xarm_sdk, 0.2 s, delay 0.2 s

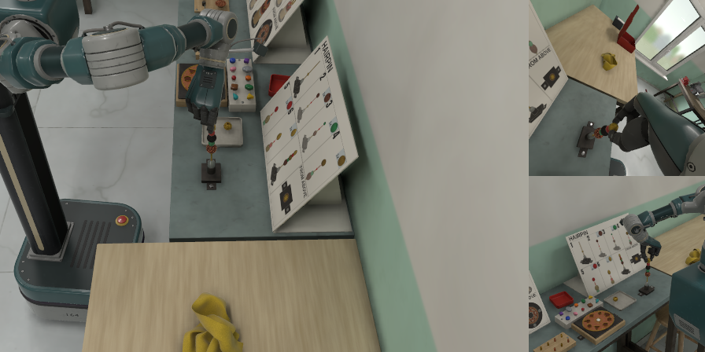R 475 -161 175, 0 0 -100, -14 -99 0, 4, tips 14 34 124, 15 60 126, 6 45 63, -10 43 56, -22 42 51. Base. Camera 560 -1099 1069, 4 66 -75, 100 4 8
arm.set_servo_cartesian([475.0, -161.5, 175.1, -179.9, -0.1, -7.9])
arm.set_gripper_position(35)
arm.move_thumb(14.2, 33.8, 124.0)
arm.move_index(15.3, 60.5, 126.1)
arm.move_middle(6.4, 44.9, 62.7)
arm.move_ring(-10.0, 43.3, 55.5)
arm.move_little(-22.0, 41.7, 50.5)
base.move(0.0, 0.0, 0.0)

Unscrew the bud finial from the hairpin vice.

arm.set_servo_cartesian([477.3, -160.4, 175.5, -179.8, -0.5, 45.6])
arm.set_gripper_position(0)
arm.move_thumb(16.1, 50.4, 118.4)
arm.move_index(18.9, 39.7, 118.2)
arm.move_middle(6.3, 44.9, 62.6)
arm.move_ring(-10.3, 42.7, 55.8)
arm.move_little(-21.7, 41.7, 50.5)
base.move(-0.1, 0.1, 0.0)
